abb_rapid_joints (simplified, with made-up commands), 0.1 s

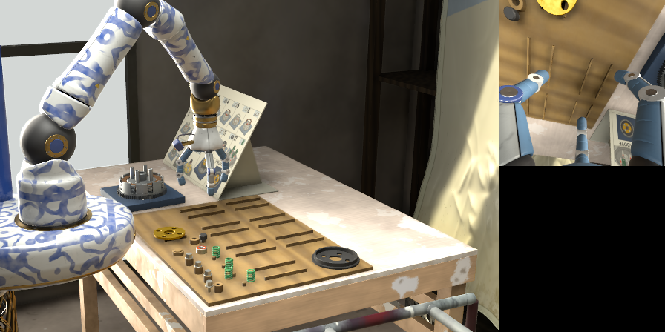R joints -20 33 21 106 -16 44 -44, 426 269 104, 0 0 -100, -5 100 0, 109, tips 0 -63 147, 54 31 147, -54 31 147. Torso joints 531. Base. Camera 144 -1590 708, 20 94 -29, 98 -21 1
MoveAbsJ [-20.0,33.3,20.6,105.6,-15.7,43.8,-44.0], v10, fine, tool0;
g_MoveTo 109.2;
Set_thumb [0.0,-63.0,146.9];
Set_index [53.9,31.3,147.1];
Set_middle [-54.0,31.5,146.8];
Set_torso [531.3];
Set_base [0.0,0.0,0.0];

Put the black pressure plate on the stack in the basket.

MoveAbsJ [-13.8,34.4,20.0,104.7,-16.1,43.6,-50.6], v300, fine, tool0;
g_MoveTo 109.7;
Set_thumb [0.0,-63.2,147.0];
Set_index [54.3,31.4,147.0];
Set_middle [-54.2,31.4,146.8];
Set_base [-0.1,0.0,0.0];
